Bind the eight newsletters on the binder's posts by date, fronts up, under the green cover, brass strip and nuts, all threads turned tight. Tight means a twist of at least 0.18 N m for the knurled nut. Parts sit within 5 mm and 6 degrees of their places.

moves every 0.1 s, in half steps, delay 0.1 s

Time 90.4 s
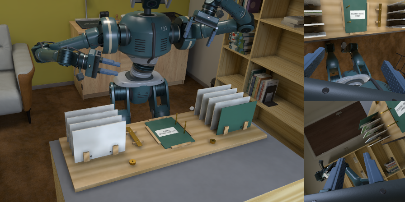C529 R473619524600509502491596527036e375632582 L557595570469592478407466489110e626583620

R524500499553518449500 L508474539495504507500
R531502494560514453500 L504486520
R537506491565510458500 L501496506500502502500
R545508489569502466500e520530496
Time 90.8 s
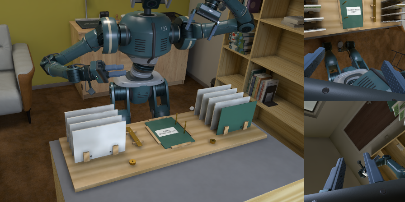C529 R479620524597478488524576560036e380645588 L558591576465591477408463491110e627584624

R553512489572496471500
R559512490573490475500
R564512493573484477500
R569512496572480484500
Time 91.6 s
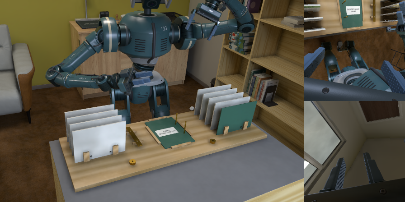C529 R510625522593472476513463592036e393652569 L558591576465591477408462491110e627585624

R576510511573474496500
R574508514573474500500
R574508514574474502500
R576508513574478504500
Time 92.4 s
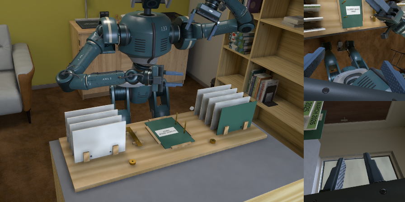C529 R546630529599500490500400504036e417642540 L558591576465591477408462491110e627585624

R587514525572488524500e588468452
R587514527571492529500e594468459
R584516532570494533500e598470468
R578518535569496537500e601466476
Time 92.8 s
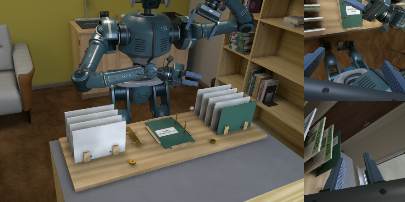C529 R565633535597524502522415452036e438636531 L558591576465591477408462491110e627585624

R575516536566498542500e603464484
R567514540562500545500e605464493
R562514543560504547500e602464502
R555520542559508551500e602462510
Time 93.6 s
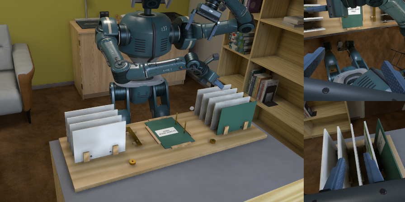C529 R588649550568566532543499410036e477626534 L558591576465591477408462491110e627585624

R504570501
R500554498
R500538498
R500520498
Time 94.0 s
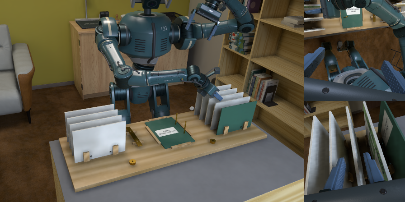C529 R589662550567567532543500410036e477633536 L558591576465591477408462491110e627585624

R500506500
hold
hold
R500504498496500503485
R499508496495500503464
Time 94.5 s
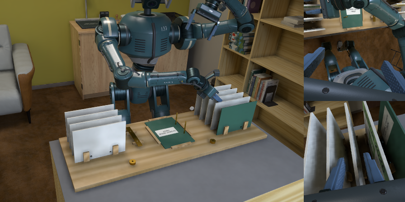C529 R589663550567567532543500410035e477633536 L558591576465591477408462491110e627585624

R500506498
hold
hold
hold
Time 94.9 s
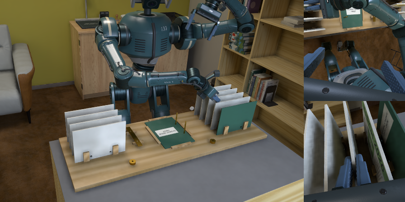C529 R588664550566568531543498410006e477633536 L558591576465591477408462491110e627585624

hold
R498496498
R484482493
R471464485502500498500
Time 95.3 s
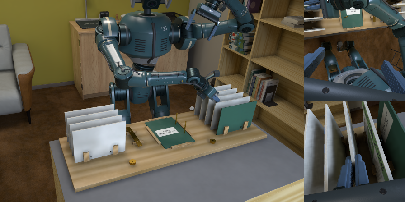C529 R588663550566569531543499410006e477633536 L558591576465591477408462491110e627585624

R455444478504500491500e448486476
R440434473507500484500e429492473 L500500500
R434432468512502479500
R434438468518506476500
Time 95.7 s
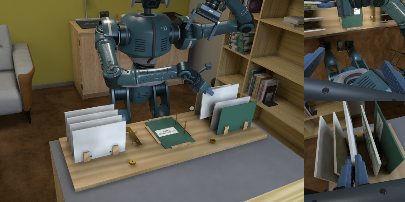C529 R575649544573560533542499409006e461631530 L558591576465591477408462491110e627585625

R444450473524510477500
R453460477526512478500
R461470479527514482500
R465476480529516484500
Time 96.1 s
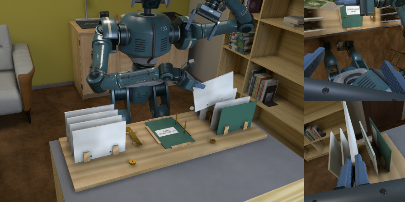C529 R564640538584541536534511407006e447638531 L558591576465591477408462491110e627585625

R466478482530516486500
R464480483530516488500
R460484484530516488500e448520516
R458486484531518490500
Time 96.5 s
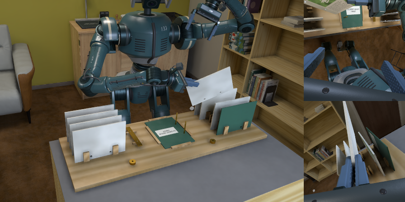C529 R556636535592524532524529408006e436644535 L558591576465591477408462491110e627585624

R456490486531518492500
R455492487533516491500
R455496489531516492500
R455500489531518494500
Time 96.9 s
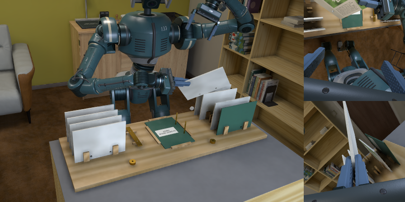C529 R546634532597512523514550414006e424648540 L558591576465591477408462491110e627585624

R453506491532518496500
R452510493530518496500
R454514495530518496500
R456516496530518496500
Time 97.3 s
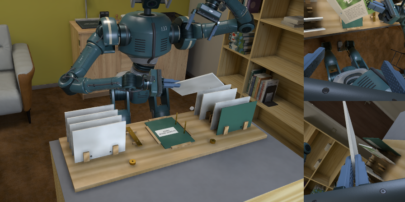C529 R536636530599505510504569427006e411649547 L558591576465591477408462491110e627585624

R456522496530520498500
R459526498530520498500
R463530499530520496500
R467532498530520496500
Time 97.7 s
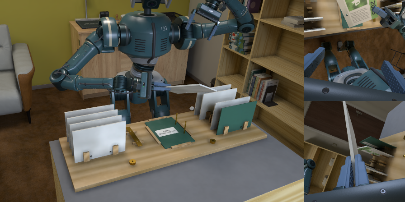C529 R526642529600502495495584445006e400647555 L558591576465591477408462491110e627585624

R469532498530520496500
R471534498530520496500
R475536497530520496500
R477538498530520496500
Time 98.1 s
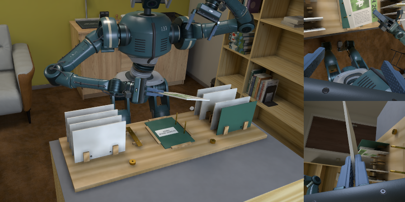C529 R520650529598503479490594467006e393642558 L558591576465591477408462491110e627585624

R480542500528520496500
R480548502528520496500
R480552504525518495500
R481556506520514496500e495534538
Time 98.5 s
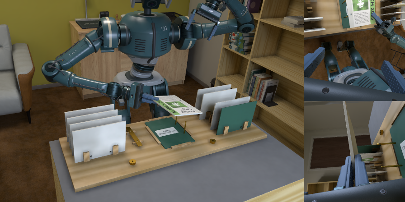C529 R515660529594506465490599489006e391642561 L558591576465591477408462491110e627585624

R487548507512508498500
R493538505506504499500
R496522503
hold
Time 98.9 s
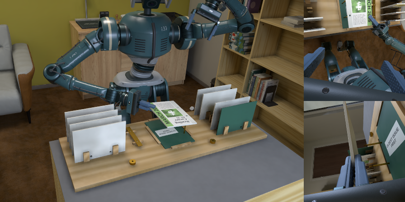C529 R513669530592507462490599496006e390647567 L558591576465591477408462491110e627585624

hold
R500498500500502498500
hold
hold
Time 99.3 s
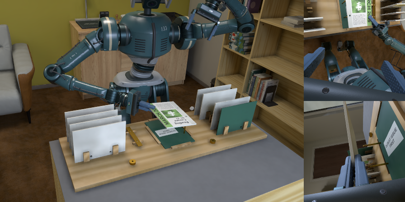C529 R512669530592507461490599496006e390648567 L558591576465591477408462491110e627585624

hold
hold
R502496502
hold
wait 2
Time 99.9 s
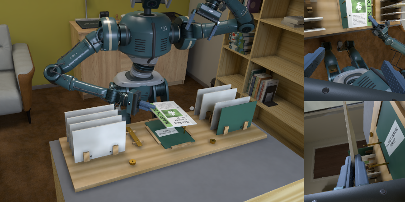C529 R513668530592507461490599496006e390647567 L558591576465591477408462491110e627585624

R502508502498498500500
R503520504
R503522504
R502520502498500500500
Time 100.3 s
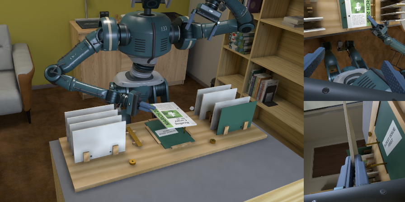C529 R513671531592507462490599495006e391650568 L558591576465591477408462491110e627585624

R502518500
R500518500
R500522502500500502500
R500528500
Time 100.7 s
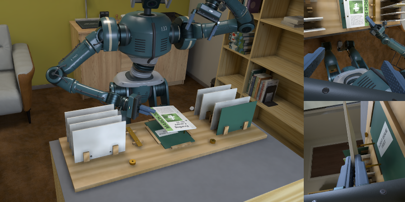C529 R513676531592508462489599494006e392652570 L558591576465591477408462491110e627585624

R502528500495500507500
R502526502493500514500
R503520504493500516500
R502516502493500514500
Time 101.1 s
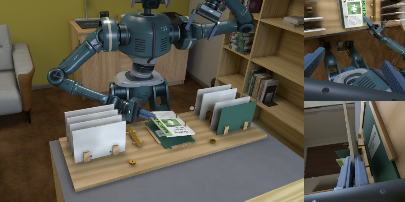C529 R513682531591514462481598491006e393653569 L558591576465591477408462491110e627585624

R502508500
hold
hold
hold
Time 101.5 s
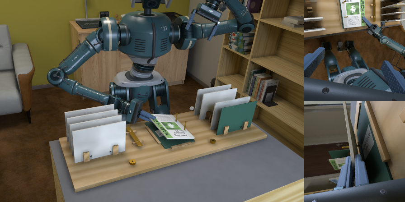C529 R514684531591517462477597488006e394652568 L558591576465591477408462491110e627585624

R500498500500500500513
hold
hold
hold
R502498500502500498513
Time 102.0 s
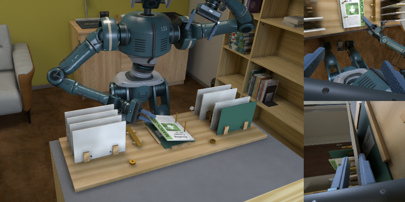C529 R514684531591517462477597488019e394652567 L558591576465591477408462491110e627585624

R500494500503500493500
R498492498504500489517
R498494500505500487500
R498494500506500489517
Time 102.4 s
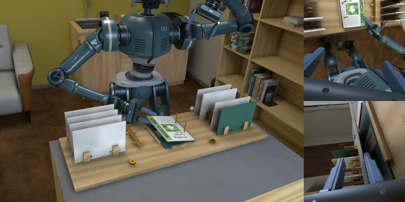C529 R514682531592513462482598491044e394656573 L558591576465591477408462491110e627585624

R498494498506500489500
R498492498506500489518
R498492500505500487500
R491494506504500489500
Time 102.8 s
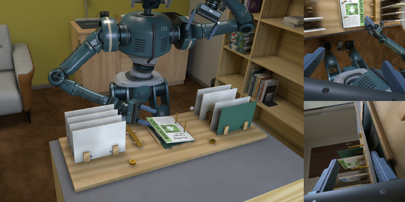C529 R513681531592507462491599495071e393654570 L558591576465591477408462491110e627585624

R478496511
R466500513
R462506516
R461502518
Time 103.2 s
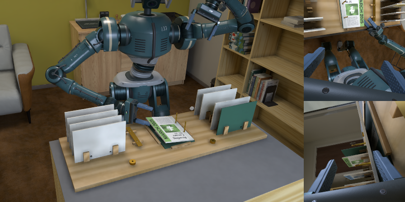C529 R507681533593504462494600497071e389648570 L558591576465591477408462491110e627585624

R457496519
R467476517
R486450513498498500500
R507430507493492504465
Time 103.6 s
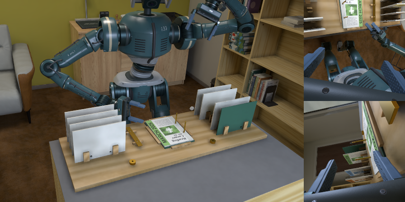C529 R500677537593504462494600497071e383640572 L558591576465591477408462491110e627585624

R523420502483484505500
R526422499475478505500
R522436496473478505500
R515448495473476505500
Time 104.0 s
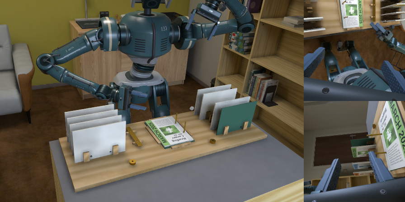C529 R504661537596503474492598481045e382633567 L558591576465591477408462491110e627585624

R511454494473476507500
R506456489471478508500
R499458486471478508500
R495460483471476508500
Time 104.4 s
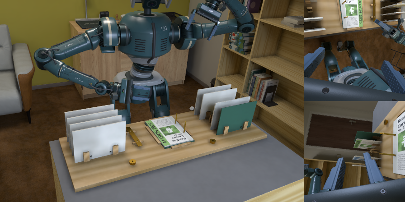C529 R506651535599505490492591460036e383622560 L558591576465591477408462491110e627585624

R489464478471478508500
R483468475471478508500
R476474472471478510500
R473482469471478510500
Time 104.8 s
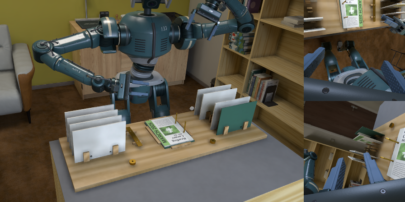C529 R503644530600509503494581442036e383615557 L558591576465591477408462491110e627585624

R471486465471480510500
R468490462471480510500
R467496460471480510500
R467500460471480510500
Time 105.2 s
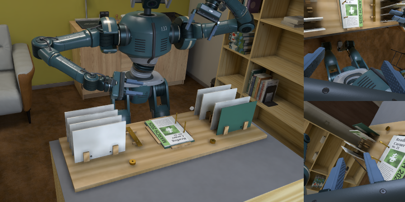C529 R495640521596521517500564423036e385610555 L558591576465591477408462491110e627585624

R465502458471480510500
R463506456472480512500
R463510456472482514500
R463512458470482514500
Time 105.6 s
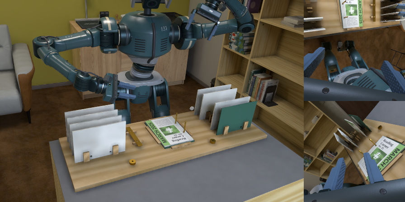C529 R487641512591534526508547412036e388609551 L558591576465591477408462491110e627585624

R461512459470482514500
R459516459472482514500
R458518462473482516500
R456520464473482518500
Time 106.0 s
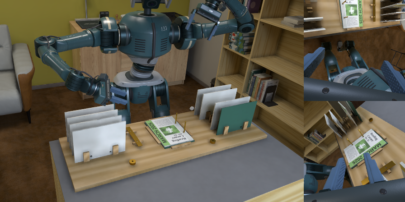C529 R478644503582549529517528406036e391608547 L558591576465591477408462491110e627585624

R456520464473482518500e513486485
R455522466475482519500e516486487
R453524467476482521500e514490487
R451526467476482521500e512492489
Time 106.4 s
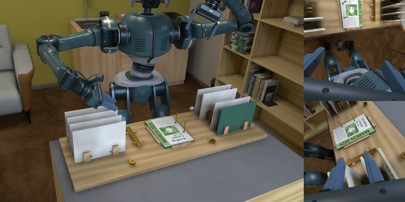C529 R468649495569566529528513405036e394605544 L558592576465591477408462491110e628585625

R448526465476482521500e512492489
R438532464478484521500e510496490
R427538462482486520500e510500490
R427540464487490517500e510504490
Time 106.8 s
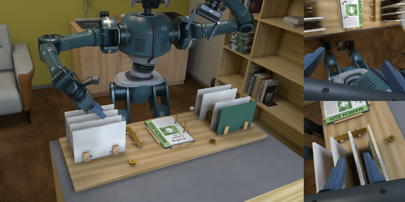C529 R455655487554580525539502408036e397604542 L558591576465591477408462491110e628584625

R441534471494494509500e512506489
R455528478
R466522482498500500500
R477514488
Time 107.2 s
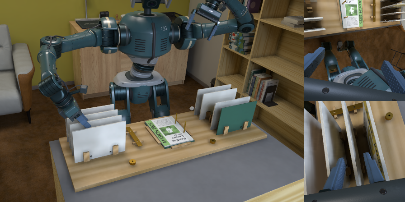C529 R442662481548584523543500410036e399606541 L558591576465591477408462491110e627585624

R491506496
hold
hold
hold
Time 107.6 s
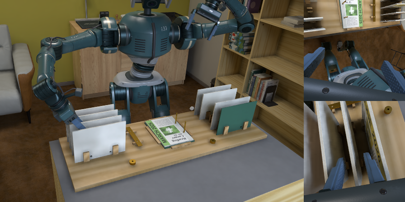C529 R440664480548585523543500410036e399606540 L558591576465591477408462491110e627585624

R500500500498500502485
R498500500498500502464
R498500502498500502500
hold
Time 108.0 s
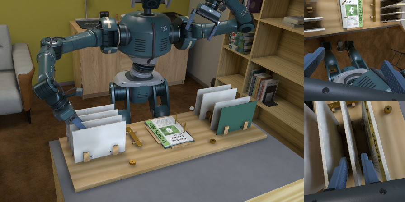C529 R440664480547585522543500410018e399606541 L558591576465591477408462491110e627585624

R500500500
hold
hold
R502498500
R516482507
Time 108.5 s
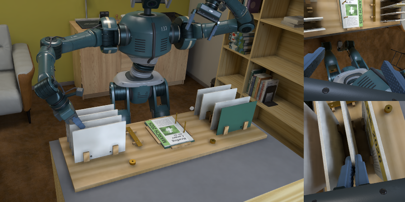C529 R440664480547586522543500410006e398606541 L558591576465591477408462491110e627585624

R532464516502500498500
R550446525503500493500
R567434531505500487500
R579430539511500482500
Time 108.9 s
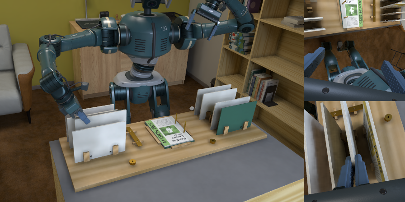C529 R449655484549584523543499410006e397603542 L558591576465591477408462491110e627585624

R580436541516504478500
R575446536520510476500
R567456531524516477500
R558466527527518480500
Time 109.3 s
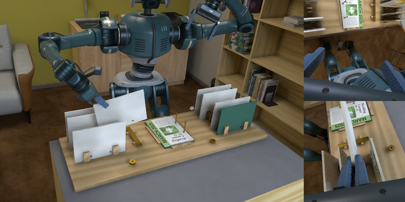C529 R466642493564571529538504408006e396603543 L558591576465591477408462491110e627585624

R550470525527518482500
R546476525527520484500
R544478524527520484500e491502508
R544478526530520486500e493502505
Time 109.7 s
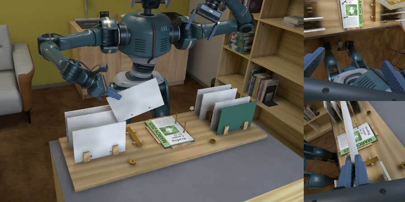C529 R478636498577556531525519405006e395604544 L558591576465591477408462491110e627585624

R544480526530520488500e491506508
R545484530530518488500e490506510
R545488532530518488500
R545490534529518490500
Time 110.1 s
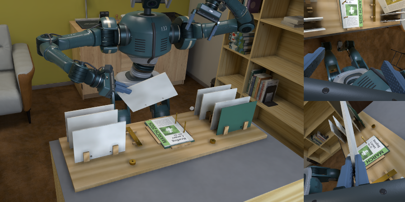C529 R488632504586541530513539409006e393605546 L558591576465591477408462491110e628585625

R544492534529518492500
R542496536531518492500
R543502540531520492500
R541506543531520494500
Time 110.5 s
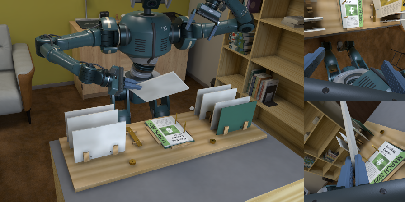C529 R498631512592529525503559419006e390607548 L558591576465591477408462491110e627585624

R539510541531518494500
R537516542532518496500
R535524540532518496500
R530528537531518494500
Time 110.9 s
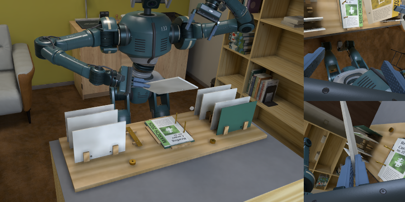C529 R507634521597521516494576436006e389610549 L558591576465591477408462491110e627585624

R527534533531518494500
R522536528532518496500
R519540525532518496500
R514544520531518494500
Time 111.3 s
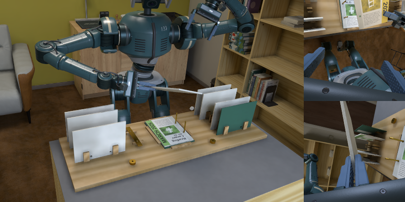C529 R512642528599514506490590457006e390616550 L558591576465591477408462491110e627585624

R509548516531518494500
R504552511531518494500
R502558508529516494500
R498564502525514495500
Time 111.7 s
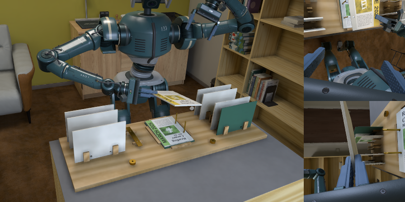C529 R514654532599510495489598482006e390630554 L558591576465591477408462491110e627585624

R496564499520512496500
R493556497512508498500
R495542495506504499500
R497522496
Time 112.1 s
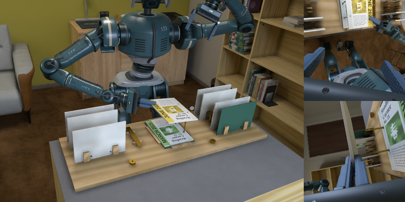C529 R513667532599509488490599495006e391638558 L558591576465591477408462491110e627585624

hold
hold
hold
R500508500
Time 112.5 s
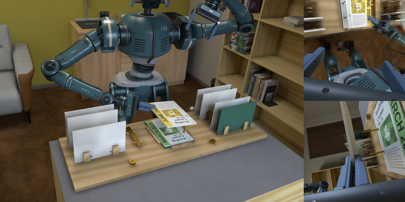C529 R513669531599509488490599496006e391639558 L558591576465591477408462491110e627585624

R500520502498498500500
R500524502
R502520500498500500500
R500518500
